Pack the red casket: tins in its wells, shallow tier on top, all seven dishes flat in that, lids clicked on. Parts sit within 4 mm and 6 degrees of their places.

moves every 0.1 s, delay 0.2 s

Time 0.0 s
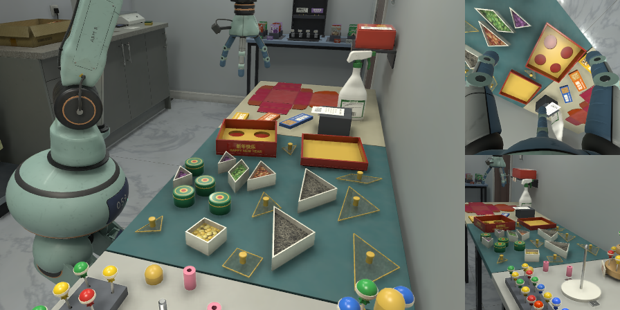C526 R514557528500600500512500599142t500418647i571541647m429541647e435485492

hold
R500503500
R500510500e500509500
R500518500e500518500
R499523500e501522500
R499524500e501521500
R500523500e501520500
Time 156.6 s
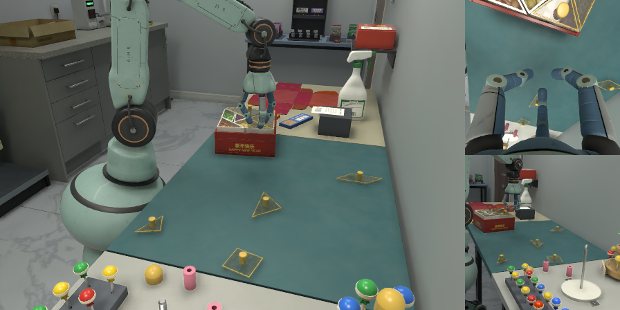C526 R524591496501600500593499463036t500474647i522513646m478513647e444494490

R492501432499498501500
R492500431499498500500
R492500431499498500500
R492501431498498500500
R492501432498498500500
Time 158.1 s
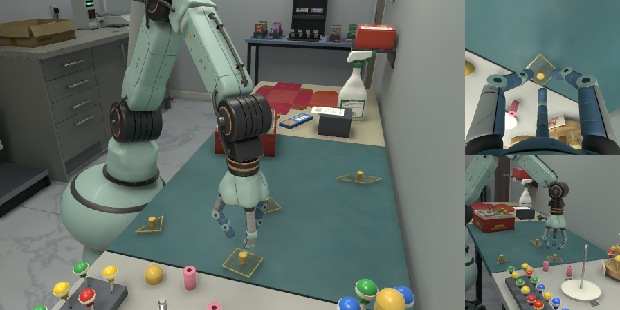C526 R509614393501600501596499473036t500474647i522513646m478513647e473507461

R500502499
hold
hold
R501503500500499500500t500506500i496498500m505497500
R501507501
R501512501t500506500i496498500m505497500
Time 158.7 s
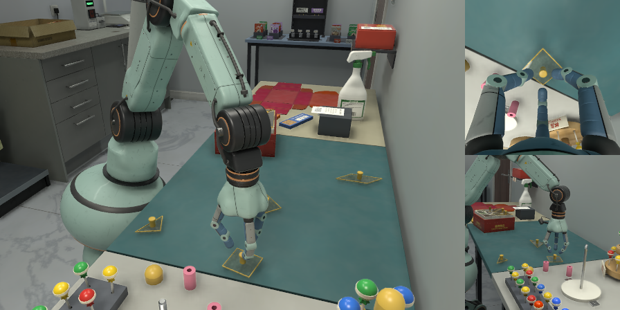C526 R509616391502600500596499473036t500474647i522513646m478513647e474509457

R501515500t500506500i496498500m505497500
R500514500t500506500i496498500m505497500
R500510500t500506500i496497500m505497500
R500505500t500506500i496497500m505497500
R500503500t500506500i496497500m505497500
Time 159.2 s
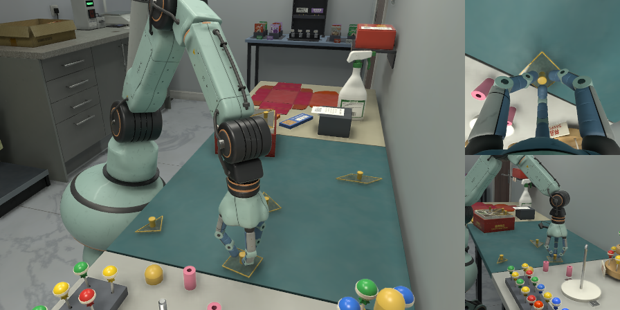C526 R509622391501600501596499474019t500484647i517510647m485509647e476511455

Rt500506500i495498500m505497500
R500502500t500503498i496498498m505497497
R500502500500500501500t500508495i490495494m511494493
Rt500512492i485491490m516491489
Rt500513493i484491490m517490489
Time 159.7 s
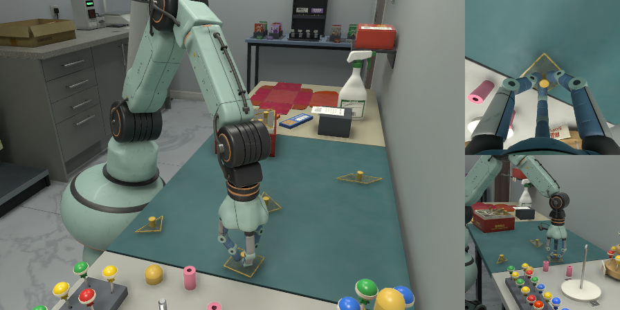C526 R509624391502600500596499474010t500490648i513508647m489507648e476511455

hold
Rm516491490
R500497501
R500491502
R501478509
R501465518500501500500
